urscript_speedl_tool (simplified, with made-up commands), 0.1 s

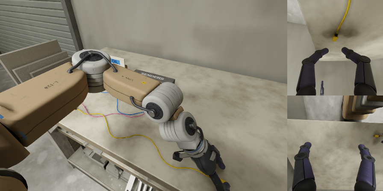R 487 274 14, 0 100 0, -88 0 47, 126, tips 0 -74 146, 0 74 147. L 232 432 173, 65 74 -14, 21 0 98, 35, tips 0 26 146, 0 -26 146. Base. Head 28 38. Camera 492, 0 62 79, 100 0 0

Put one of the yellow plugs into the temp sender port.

right: speedl(in_tool([0.000, 0.000, 0.000, 0.00, 0.00, 0.00]), a=5)
right: rq_move(0)
right: set_thumb([0.000, 0.000, 0.000])
right: set_index([0.000, 0.000, 0.000])
left: speedl(in_tool([0.026, 0.000, 0.046, 0.00, 0.00, 0.00]), a=5)
left: rq_move(183)
left: set_thumb([0.000, 0.000, 0.000])
left: set_index([0.000, 0.000, 0.000])
set_base([0.000, 0.000, 0.00])
set_head([0.00, 0.00])
